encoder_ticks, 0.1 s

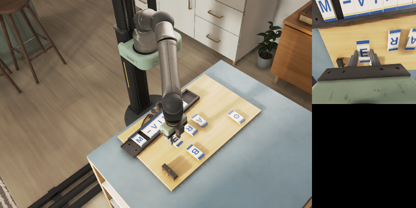R joints 22 55 -18 62 16 65 -40, 618 -341 69, 0 0 -100, -2 100 0, 35. Torso joints 511. Base. Camera 1140 -812 1091, -53 40 -75, 66 74 -7
2295,2673,1846,2751,2230,2792,1590,35,511,0,0,2048

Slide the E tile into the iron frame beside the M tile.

2336,2665,1831,2771,2243,2785,1520,25,510,0,0,2048
